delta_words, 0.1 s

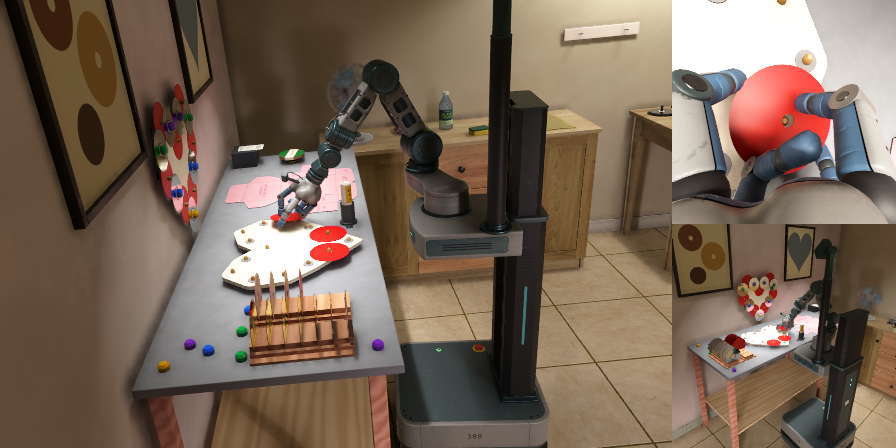R -225 754 1750, -59 80 3, 30 18 94, 112, tips 0 -65 158, 29 0 157, 0 67 157, 24 0 98. Base. Camera 793, -4 41 91, 100 9 0

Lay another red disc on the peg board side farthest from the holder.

R down 9 near 1 tipnear 1 close 14t500503500i500500500m500494500r500500500 B500500500
